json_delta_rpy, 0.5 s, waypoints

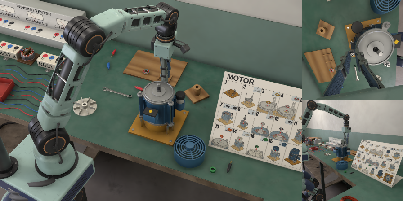R 513 -158 206, 0 0 -100, -98 -21 0, 16. Camera -557 -752 1358, 58 36 -73, 51 -86 -2

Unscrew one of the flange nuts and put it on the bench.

{"arm": {"position": {"x": 0.2, "y": 0.4, "z": 0.0}, "rotation": {"roll": 0.1, "pitch": 0.1, "yaw": -58.5}, "grip": 0.00}}
